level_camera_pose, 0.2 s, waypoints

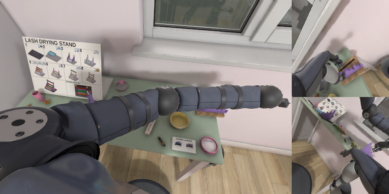R 139 620 -47, -10 94 32, -28 -34 90, 96, tips 15 -13 123, 24 106 124, 6 106 125, -10 40 66, -21 40 59. L 356 511 373, -20 98 7, -11 5 -99, 21, tips 15 -29 125, 24 -64 125, 6 -65 125, -10 -40 66, -21 -39 60. Base. Head 33 51. Camera 611, 0 78 62, 100 0 0
R535655238490594532472466590096t500500500i500500500m500500500r500500500l500500500 L589628343480598507489505401021t500500500i500500500m500500500r500500500l500500500 B500500500 E500500

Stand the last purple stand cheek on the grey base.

Rt500501500m500499500r500501499 L588632344480598507489505401021r500500499 E499500
